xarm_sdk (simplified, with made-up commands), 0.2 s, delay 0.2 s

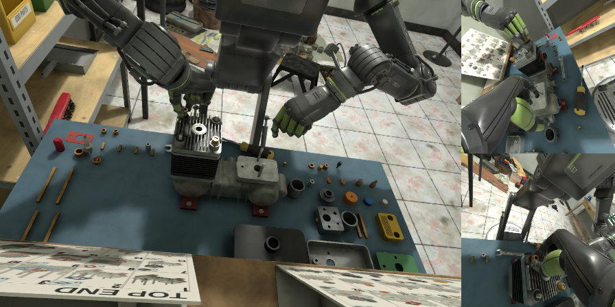R 395 -181 227, -4 2 -100, -85 52 4, 1, tips 15 36 124, 16 58 125, 7 45 63, -10 43 56, -22 42 50. L 370 73 182, 0 0 -100, -31 95 0, 39, tips 15 -10 124, 15 -84 125, 7 -43 74, -10 -40 66, -21 -39 60. Base. Camera 892 -154 662, -66 13 -74, -1 98 18
right.set_servo_cartesian([395.1, -180.7, 226.8, 177.4, 0.0, -121.6])
right.set_gripper_position(7)
right.move_thumb(15.0, 35.8, 124.0)
right.move_index(15.8, 58.4, 125.2)
right.move_middle(7.0, 44.7, 62.7)
right.move_ring(-9.9, 43.1, 55.8)
right.move_little(-21.9, 42.1, 50.4)
left.set_servo_cartesian([370.4, 73.0, 181.8, 179.9, -0.3, -161.8])
left.set_gripper_position(347)
left.move_thumb(14.8, -9.6, 124.1)
left.move_index(15.1, -84.3, 125.2)
left.move_middle(6.6, -43.4, 74.4)
left.move_ring(-9.8, -40.2, 66.0)
left.move_little(-21.3, -39.3, 59.7)
base.move(0.0, 0.0, 0.0)

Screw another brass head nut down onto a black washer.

right.set_servo_cartesian([395.4, -182.1, 226.6, 177.5, -0.2, -161.0])
right.set_gripper_position(0)
right.move_thumb(17.4, 49.9, 119.4)
right.move_index(18.8, 43.4, 119.2)
right.move_middle(6.9, 44.3, 63.5)
right.move_ring(-10.2, 42.4, 56.0)
right.move_little(-21.4, 41.6, 50.7)
left.set_servo_cartesian([370.4, 72.9, 181.9, 179.9, -0.3, -161.8])
left.move_thumb(14.8, -8.8, 124.8)
left.move_index(15.2, -84.5, 125.2)
left.move_middle(6.6, -43.3, 73.6)
left.move_ring(-9.9, -40.1, 65.2)
left.move_little(-21.1, -39.3, 59.8)
